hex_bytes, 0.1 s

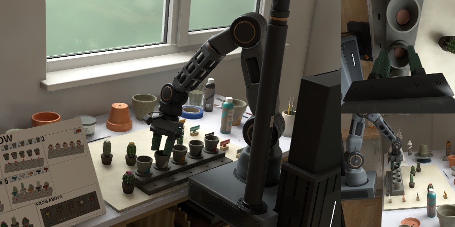R 20 727 1587, -17 95 -26, -83 1 55, 39. Base. Camera 846, 2 35 94, 100 -7 0

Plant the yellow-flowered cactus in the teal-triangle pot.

8068747D07D77C48836E3800800800
